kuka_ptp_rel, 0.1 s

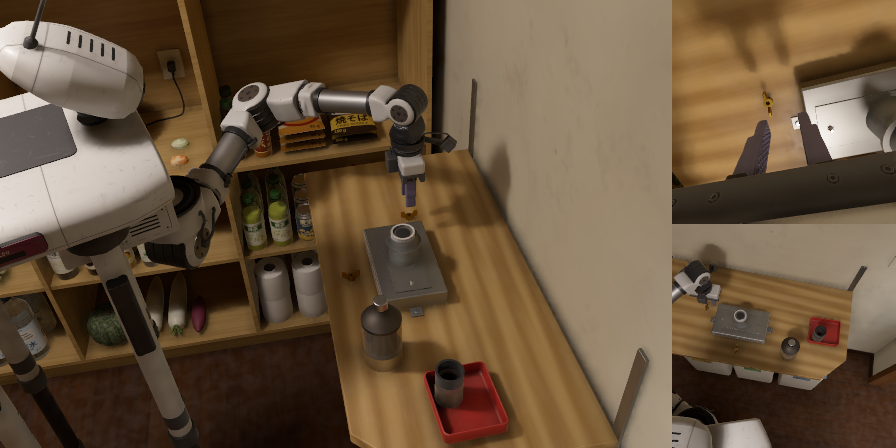R joints -45 103 77 100 74 100 141, 727 -56 86, 0 0 -100, -32 -95 0, 32. Torso joints 575. Base. Camera 143 -1059 1007, 29 70 -65, 89 -44 -8

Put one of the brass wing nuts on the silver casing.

PTP_REL {A1 -0.42, A2 -0.87, A3 0.91, A4 0.22, A5 1.02, A6 -0.75, A7 0.54}
